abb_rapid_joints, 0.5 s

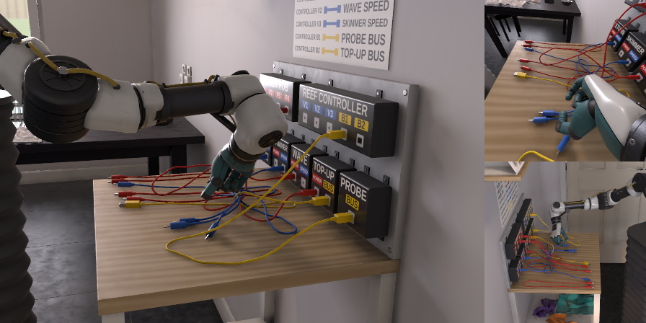R joints 12 53 75 95 -90 -41, 367 -431 57, -36 35 -87, 76 65 -5, 13, tips 17 27 106, 18 67 108, 6 43 75, -10 40 66, -21 39 60. Torso joints 406. Base. Camera -236 -1115 373, 69 67 -26, 70 -72 1
MoveAbsJ [11.7,52.6,75.4,94.7,-89.6,-40.6], vmax, fine, tool0;
g_MoveTo 12.7;
Set_thumb [17.2,27.4,106.3];
Set_index [17.6,67.0,107.6];
Set_middle [6.2,43.3,74.7];
Set_ring [-9.7,40.1,66.3];
Set_little [-21.3,39.3,59.8];
Set_torso [405.8];
Set_base [0.0,0.0,0.0];

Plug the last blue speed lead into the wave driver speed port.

MoveAbsJ [15.3,49.9,68.1,93.2,-92.2,-49.1], vmax, fine, tool0;
g_MoveTo 12.4;
Set_thumb [17.2,26.9,106.3];
Set_index [17.6,66.6,107.6];
Set_middle [6.5,43.3,74.4];
Set_ring [-9.8,39.8,65.8];
Set_little [-20.7,39.1,59.1];
Set_base [0.0,0.1,0.0];
